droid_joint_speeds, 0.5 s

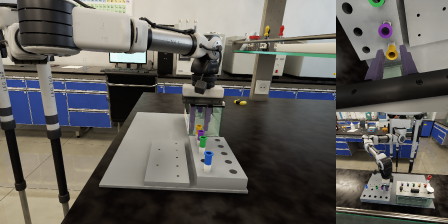R joints 39 96 -93 97 96 -86 -50, 762 89 82, -1 1 -100, -95 -30 1, 30. Torso joints 658. Base. Camera 845 -494 302, -29 91 -30, 95 31 4

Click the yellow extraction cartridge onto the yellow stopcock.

[0.00, 0.01, 0.00, 0.01, -0.01, 0.00, 0.01, 1.00, 0.000, 0.000, 0.000, 0.000]
